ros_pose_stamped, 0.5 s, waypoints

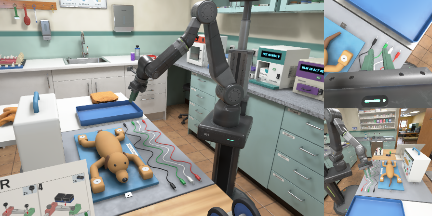R 288 -476 167, -1 -42 -91, -100 1 0, 19. Base. Camera 1307 224 583, -83 -42 -35, -46 89 2
pose: {position: {x: 0.2883, y: -0.4764, z: 0.1667}, orientation: {x: 0.689, y: -0.692, z: 0.152, w: 0.155}}
gripper: {position: 0.0188}
base: {forward: 0.0000, left: 0.0000, turn_left: 0.000}

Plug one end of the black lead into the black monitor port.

pose: {position: {x: 0.3067, y: -0.5155, z: 0.0685}, orientation: {x: 0.446, y: -0.857, z: 0.119, w: 0.228}}
